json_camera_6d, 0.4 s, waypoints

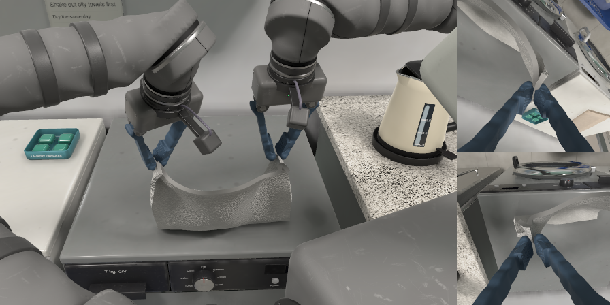R 81 -5 690, -4 68 73, -98 10 -15, 4. L -123 9 671, -24 55 80, -82 33 -47, 2. Camera 1497, 0 -82 -57
{"right": {"position": [0.081, -0.005, 0.690], "rotation": [0.173, 0.729, -0.663, -0.984, 0.098, -0.149], "gripper": 0.004}, "left": {"position": [-0.123, 0.009, 0.671], "rotation": [0.522, 0.767, -0.373, -0.819, 0.330, -0.469], "gripper": 0.002}}

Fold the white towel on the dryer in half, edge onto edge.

{"right": {"position": [0.077, -0.047, 0.681], "rotation": [0.214, 0.704, -0.677, -0.976, 0.121, -0.183], "gripper": 0.006}, "left": {"position": [-0.125, -0.028, 0.655], "rotation": [0.559, 0.742, -0.370, -0.792, 0.347, -0.502], "gripper": 0.005}}
